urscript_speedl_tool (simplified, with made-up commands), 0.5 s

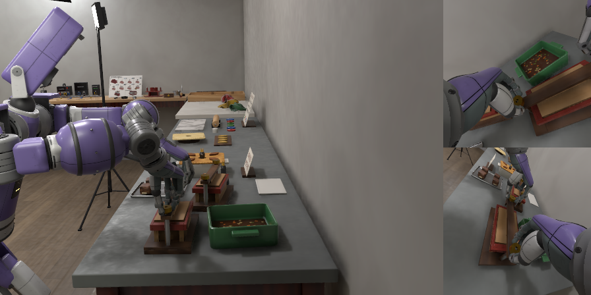R -150 369 1069, 0 100 0, 44 0 90, 22, tips 15 27 125, 24 64 126, 6 65 125, -10 40 66. L -143 367 1275, 0 100 0, -100 0 -5, 23, tips 14 -28 125, 24 -65 125, 6 -68 125, -10 -40 66. Base. Camera 490, -1 20 98, 100 3 0

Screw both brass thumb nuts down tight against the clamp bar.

right: speedl(in_tool([-0.001, 0.000, 0.002, 0.00, 0.00, 1.71]), a=5)
right: rq_move(241)
right: set_thumb([0.002, 0.027, -0.007])
right: set_index([-0.002, -0.007, -0.004])
right: set_middle([-0.002, -0.006, -0.004])
right: set_ring([0.000, 0.001, -0.011])
left: speedl(in_tool([-0.001, 0.002, 0.000, 0.00, 0.02, 1.71]), a=5)
left: rq_move(239)
left: set_thumb([0.000, -0.016, -0.005])
left: set_index([-0.001, 0.010, -0.002])
left: set_middle([0.001, 0.008, -0.002])
left: set_ring([0.001, 0.000, -0.012])
set_base([0.000, 0.000, 0.000])
